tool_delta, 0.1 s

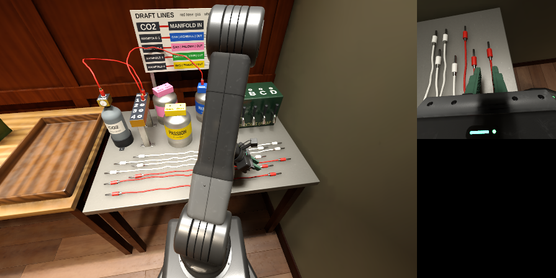R 205 617 459, 72 68 11, 10 5 -99, 21. Base. Head -2 45. Camera 697, 0 71 71, 100 0 0

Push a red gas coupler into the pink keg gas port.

R505507534500505493500 B500500500
